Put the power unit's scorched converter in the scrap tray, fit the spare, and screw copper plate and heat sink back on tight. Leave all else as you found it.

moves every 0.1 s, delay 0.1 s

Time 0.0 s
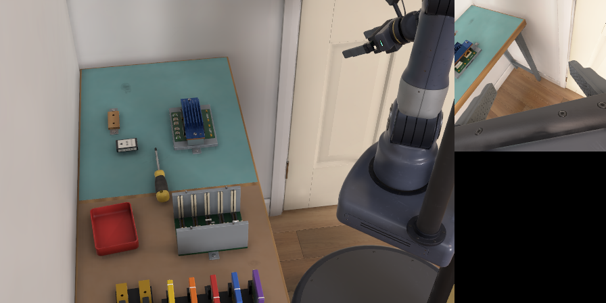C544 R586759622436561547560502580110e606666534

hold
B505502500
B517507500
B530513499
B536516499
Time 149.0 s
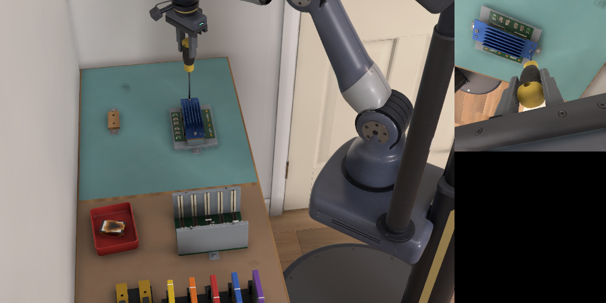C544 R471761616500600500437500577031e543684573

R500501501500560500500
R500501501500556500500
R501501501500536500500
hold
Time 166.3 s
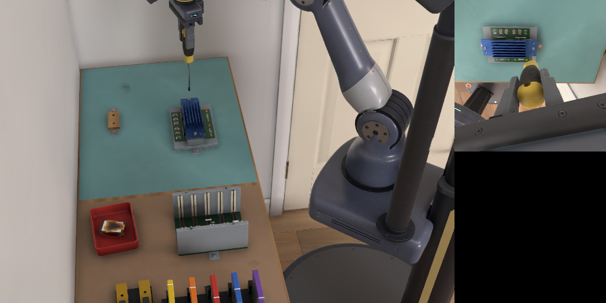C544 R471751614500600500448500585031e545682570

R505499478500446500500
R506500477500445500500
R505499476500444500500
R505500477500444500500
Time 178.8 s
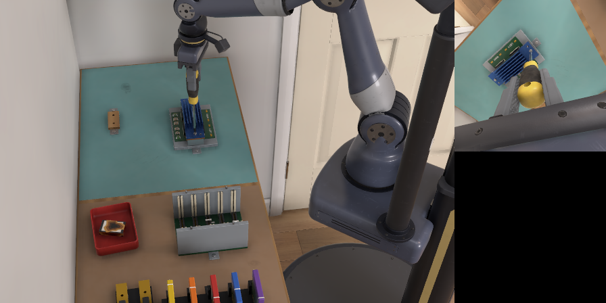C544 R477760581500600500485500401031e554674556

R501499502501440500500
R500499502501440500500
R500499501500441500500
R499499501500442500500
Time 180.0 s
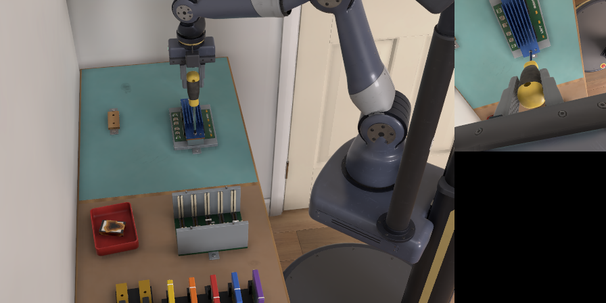C544 R476761581500600500600500500031e553675556

R502502500499561500500
R501502500499560500500
R501502499499560500500
R502502499500560500500
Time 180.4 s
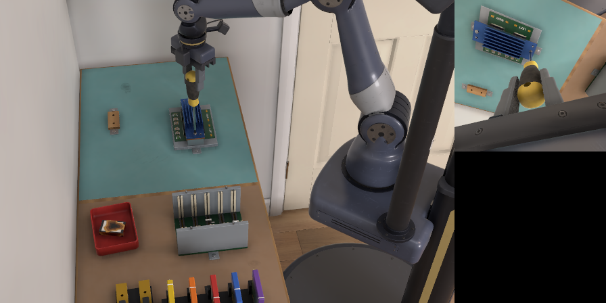C544 R477761581500600500564500423031e553674556

R501502499500561500500
R501502499499560501500
R501502499499560501500
R500502499499561500500
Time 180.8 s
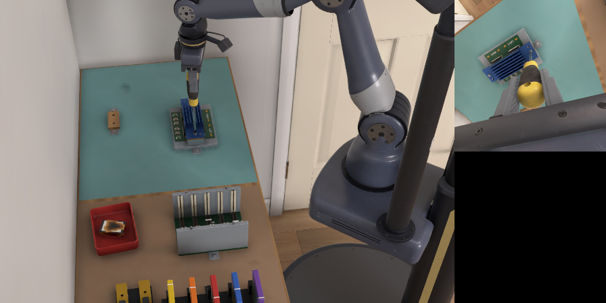C544 R477761580500600500479500402031e554674556

R499502499499560500500
R500502499500561500500
R500502499500561500500
R499502500499561500500
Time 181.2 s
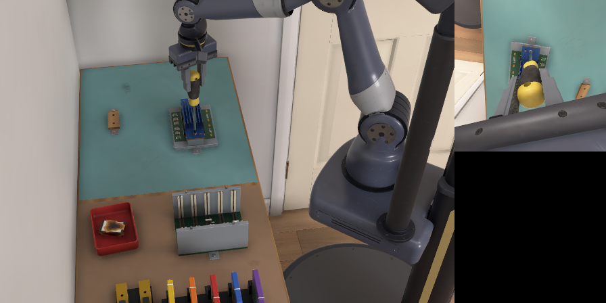C544 R477761580500600500411500455031e554674555

R499502500499560500500
R499502500500561500500
R499502500500560500500
R499502501500559500500
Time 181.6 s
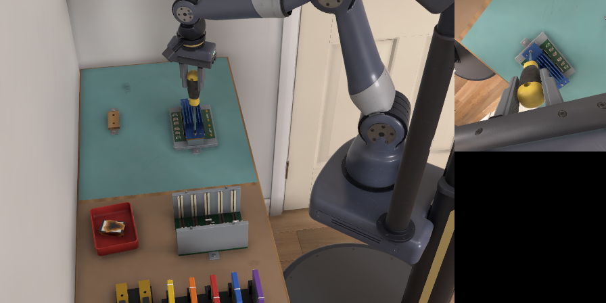C544 R476761580500600500409500541031e553674556

R500502501500560501500
R500502501500562501500
R500502501499556500500
R500502501499535500500
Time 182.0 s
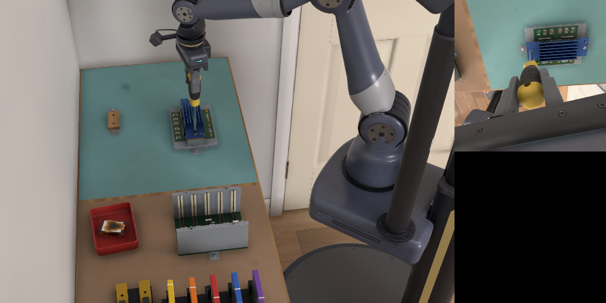C544 R476761580500600500474500597031e553675556

R500501501500513500500
hold
hold
R501498500500498501500
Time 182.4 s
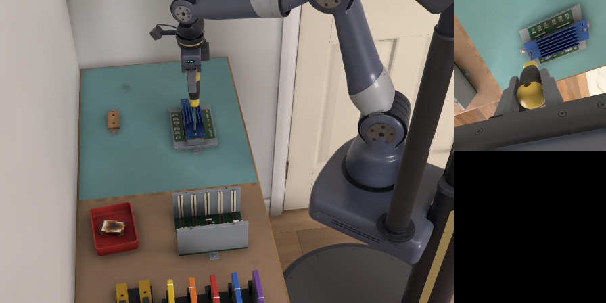C544 R475761580500600500495500600031e552675556

R501494500500491501500
R501494499500472501500
R502497499501452500500
R502499499501443500500
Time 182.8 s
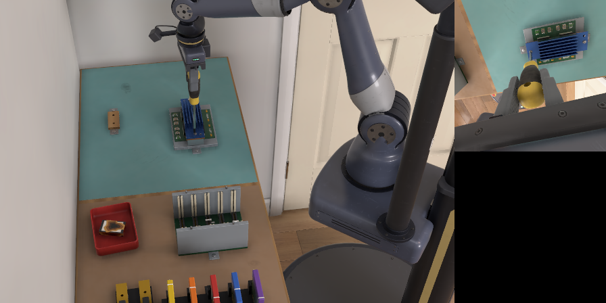C544 R475760580500600500466500594031e553674556

R502499499500441500500
R503499500500441500500
R503499500500442500500
R503499500500442500500
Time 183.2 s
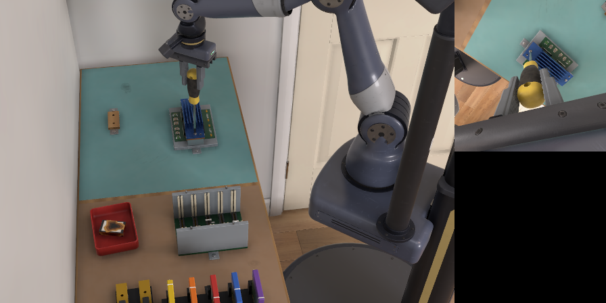C544 R476760580500600500406500533031e554674555

R502500501500442500500
R502500501501442501500
R502499501501441501500
R502498501501441500500
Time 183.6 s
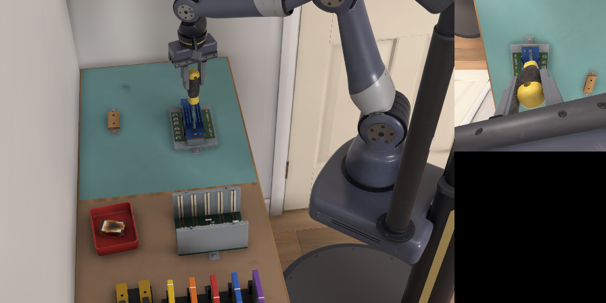C544 R477760580500600500414500449031e554674555

R501499502500441500500
R501500502500441500500
R501499502501442500500
R501499502501441500500
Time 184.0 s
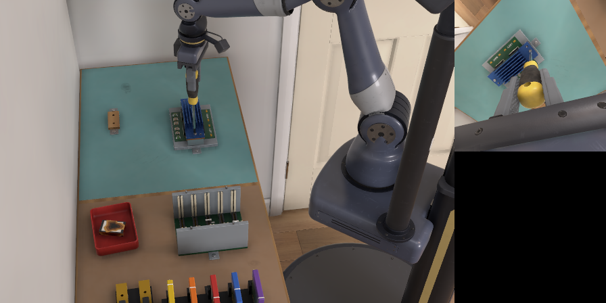C544 R477760580500600500486500401031e554674556

R501499501501442500500
R500499501500442500500
R500499501500441500500
R500500501500440501500
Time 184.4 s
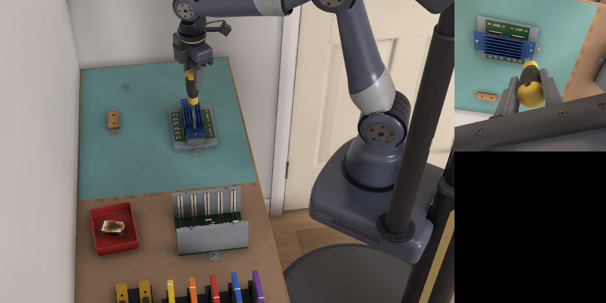C544 R476760581500600500566500425031e554674556

R500499501501440501500
R500499501501442501500
R500500500501445500500
R500503500500465500500
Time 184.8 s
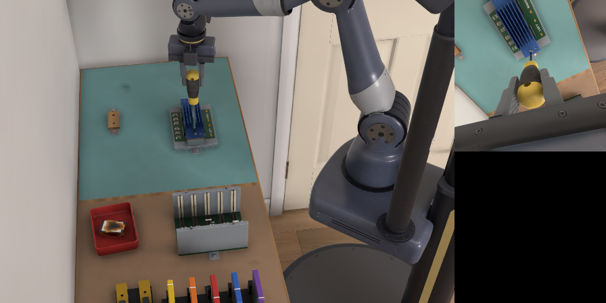C544 R476760581500600500600500504031e554674556

R500506500500492500500
R502505500500522500500
R502503500500547501500
R502502500499558501500
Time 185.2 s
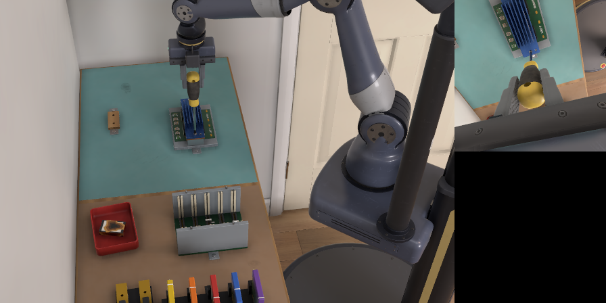C544 R476761581500600500600500500031e553675556

R502502500499560500500
R501502500499561500500
R501502500499560500500
R501502499499561500500
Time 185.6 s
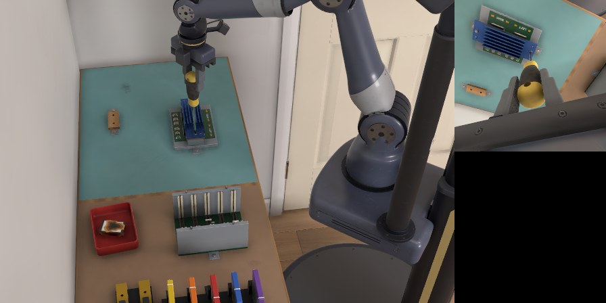C544 R477761581500600500563500423031e553674556

R501502499500561500500
R501502499500560501500
R501502499499560501500
R500502499499560500500
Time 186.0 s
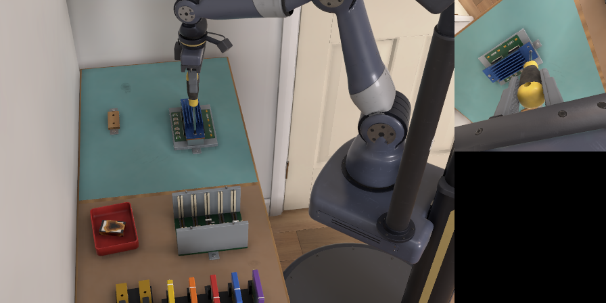C544 R477761580500600500480500402031e554674556

R500502499499561500500
R500502499500560500500
R499502499500561500500
R499502500499561500500
